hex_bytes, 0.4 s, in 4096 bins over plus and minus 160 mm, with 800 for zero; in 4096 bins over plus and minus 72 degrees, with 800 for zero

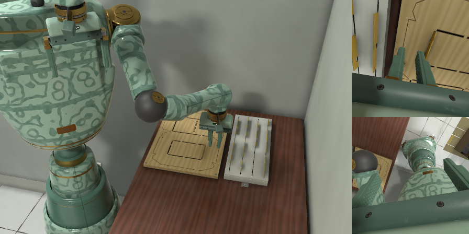R -227 447 810, 0 100 0, -93 0 -37, 110. L 139 909 1071, 0 100 0, -97 0 23, 20. Base. Camera 961, 0 59 80, 100 0 0

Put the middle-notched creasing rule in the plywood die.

8027FC80180080080000073051D8678097FD801D1E800800800
